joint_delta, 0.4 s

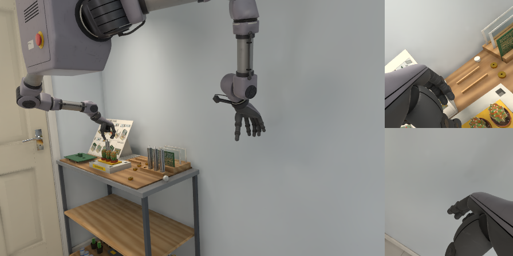R joints -65 130 103 -24 -22 153, 487 -386 280, 0 0 -100, 100 0 0, 96, tips 15 -12 123, 26 105 124, 5 106 125, -16 106 122, -40 102 103. L joints -15 51 97 46 -43 7, 425 530 199, 0 0 -100, -100 1 0, 33, tips 15 -23 124, 23 -71 126, 5 -71 126, -11 -40 66, -27 -38 60. Torso joints 699. Base. Camera -357 -850 453, 75 65 -14, 65 -76 -4

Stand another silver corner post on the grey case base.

R499504498495500509500 L503500498500500498501t500500500i500501500m500500500r500500500l500500499 B442456500
